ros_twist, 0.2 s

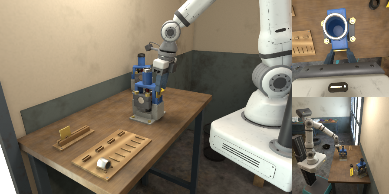R 360 271 148, 16 7 -99, 38 -93 0, 38. Base. Camera -253 770 407, 77 -53 -36, -57 -82 -2

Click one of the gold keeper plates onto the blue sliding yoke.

twist: {linear: {x: 0.000, y: 0.000, z: -0.024}, angular: {x: 0.00, y: 0.00, z: 0.00}}
gripper: {position: 0.028}
cmd_vel: {linear: {x: 0.000, y: 0.000}, angular: {z: 0.00}}
